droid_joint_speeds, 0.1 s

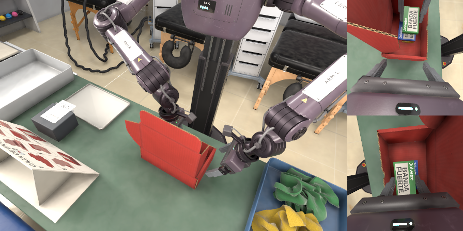R joints 61 20 -82 82 -70 -19 61, 467 19 869, 2 25 -97, 99 -13 -1, 54. L joints 90 46 -124 86 -39 27 38, 499 180 889, -7 -50 -86, -99 14 0, 100. Torso joints 809. Base. Camera 927 169 1508, -65 -24 -72, -40 91 6

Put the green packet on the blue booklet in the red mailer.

[-0.14, -0.10, -0.10, -0.26, 0.24, -0.03, -0.21, 0.61, -0.02, -0.01, 0.00, -0.02, 0.02, -0.01, -0.01, 0.09, 0.011, 0.000, 0.000, 0.00]
